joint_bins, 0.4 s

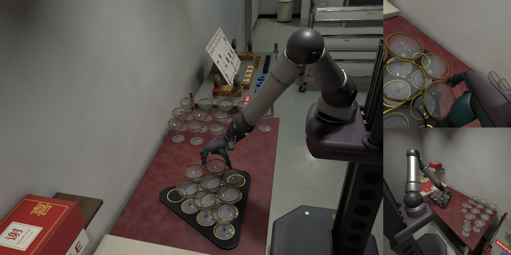R joints -56 46 -34 119 1 -8 41, 487 165 119, 0 -1 -100, 100 -8 0, 95, tips 15 -8 124, 24 102 125, 6 102 125, -10 41 63, -22 40 57. Torso joints 709. Base. Camera 242 1113 960, 28 -78 -56, -96 -27 -9

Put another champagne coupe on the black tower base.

129 110 106 131 133 153 128 252 128 128 128 128 128 128 128 128 128 128 128 129 128 128 130 128 128 128 128
